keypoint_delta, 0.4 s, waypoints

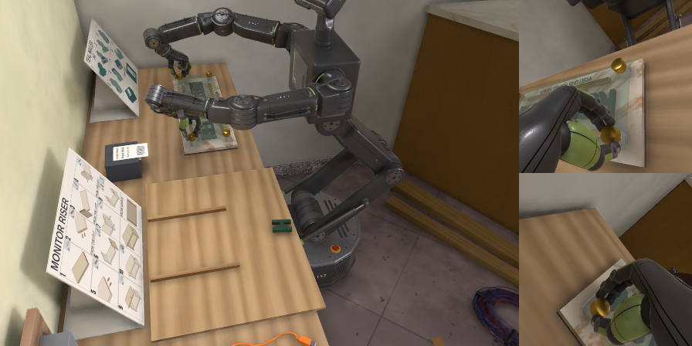R -341 920 1746, 1 100 -1, 82 0 57, 20, tips 15 29 124, 24 64 125, 6 64 125, -10 43 56, -22 42 51. L -234 920 1287, -1 100 1, -72 0 -69, 20, tips 16 -29 125, 24 -64 125, 6 -65 126, -10 -43 56, -22 -42 51. Base. Camera 984, 1 65 76, 100 -1 0

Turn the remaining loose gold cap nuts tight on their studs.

R499499499508501484495501518t500496500i500504500m500504500r500500500l501499501 L500499501508500482491501513t500504500i500496500m500496500r500500500l500500500 B500500500
